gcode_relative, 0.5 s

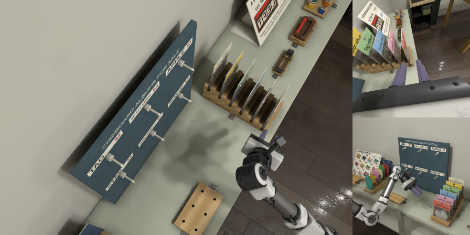R 744 -287 197, 14 -80 -58, -98 -18 1, 26. Base. Camera 736 147 1162, 26 -27 -93, -73 -68 0

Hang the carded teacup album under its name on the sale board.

M100 (base) 34.9 -10.4 0.0
